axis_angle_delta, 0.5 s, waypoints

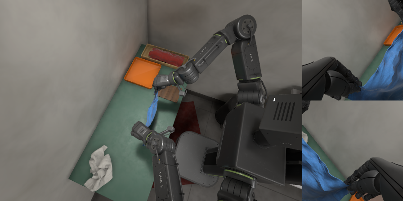R 486 -125 1092, 17 4 -99, 95 25 17, 0, tips 12 42 104, 22 43 106, 2 39 105, -11 38 102, -24 40 91. L 486 95 1092, 16 -5 -99, -93 32 -17, 0, tips 14 -37 105, 21 -40 105, 7 -41 107, -11 -39 102, -23 -40 92. Base. Camera 383 213 1783, 15 -36 -92, -93 -36 -1

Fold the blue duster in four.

right position: 0.9 -0.3 -4.6; rotation: 0.47 0.01 -0.88 0.7; thumb: 0.3 2.1 -1.0; index: -0.6 -1.3 -0.6; middle: 0.2 -0.7 -0.4; ring: 0.0 0.0 0.0; little: 0.0 0.0 0.0
left position: 1.0 0.2 -4.5; rotation: 0.06 -0.06 1.00 2.8; thumb: 0.1 -2.3 -1.0; index: -0.5 1.0 -0.4; middle: -0.3 0.9 -0.5; ring: 0.0 0.0 0.0; little: 0.0 -0.1 0.0
base: 0.0 0.0 0.0
